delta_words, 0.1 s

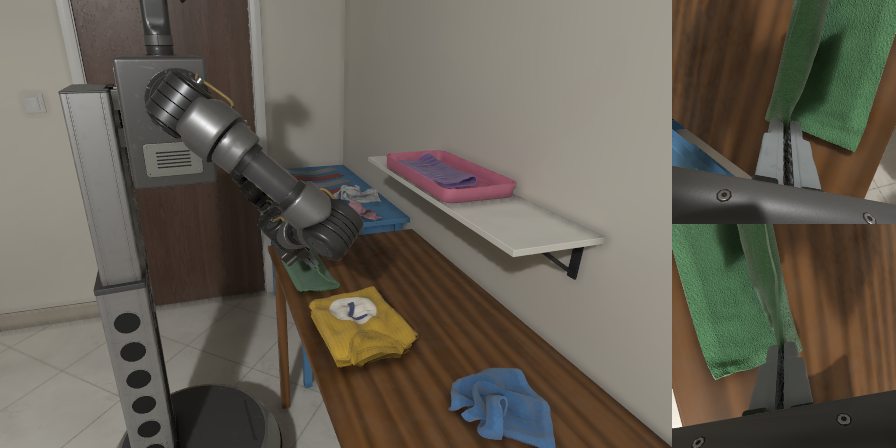R -64 605 1168, 45 78 44, 76 -59 27, 3. L -140 607 1377, 61 79 0, -76 59 -27, 4. Base. Camera 699, 0 38 93, 100 -1 0

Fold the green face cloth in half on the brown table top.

R left 10 down 9 near 6 tipaway 1 cw 1 tipright 2 open 1 L left 9 down 8 near 3 tipaway 1 tipright 3
